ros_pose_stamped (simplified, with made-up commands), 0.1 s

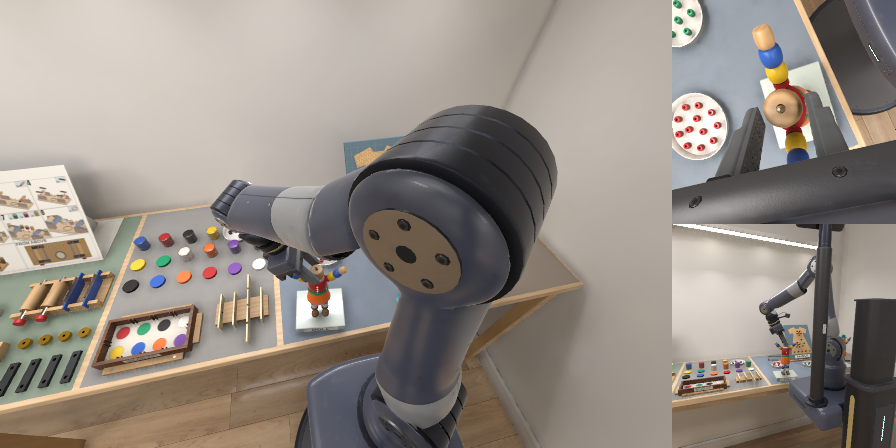R 327 123 212, -7 -46 -89, -99 16 -1, 37. Base. Camera 18 138 700, 66 -14 -74, -21 -98 0
pose: {position: {x: 0.3274, y: 0.1230, z: 0.2121}, orientation: {x: 0.627, y: -0.742, z: 0.158, w: 0.179}}
gripper: {position: 0.0371}
base: {forward: 0.0000, left: 0.0000, turn_left: 0.000}

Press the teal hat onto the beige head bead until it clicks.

pose: {position: {x: 0.3286, y: 0.1278, z: 0.2337}, orientation: {x: 0.626, y: -0.742, z: 0.158, w: 0.178}}
base: {forward: 0.0000, left: 0.0001, turn_left: 0.000}
